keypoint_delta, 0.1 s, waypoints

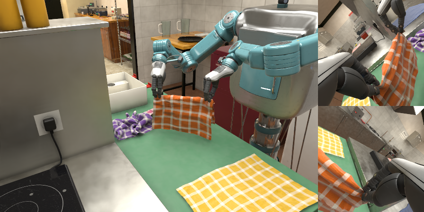R -15 402 942, -6 97 -23, -24 -24 -94, 0, tips 15 38 125, 21 51 126, 4 51 126. L 185 402 891, -19 97 -14, 79 24 56, 0, tips 14 -39 125, 22 -52 126, 3 -51 125. Base. Camera 601, -1 44 90, 100 3 0

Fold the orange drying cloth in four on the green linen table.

R499501500500499500500499500t504536482i498478488m501487493 L500501499501499501501499501t505464482i497525488m502511494 B500500500
